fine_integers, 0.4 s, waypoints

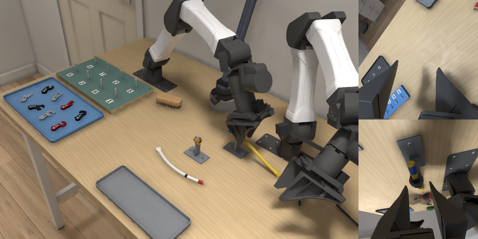R 167 201 67, 0 47 -88, -100 2 1, 42. L 307 397 116, 62 -16 -77, -72 -50 -48, 75. Camera 842 585 710, -57 -55 -61, -70 72 1
16668,20137,6692,-19330,19690,4885,4221,30680,39743,11634,-23737,14509,-9621,7500

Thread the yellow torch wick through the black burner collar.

16769,17428,6985,-18698,18974,5745,4221,30658,39663,11678,-23715,14503,-9625,7500
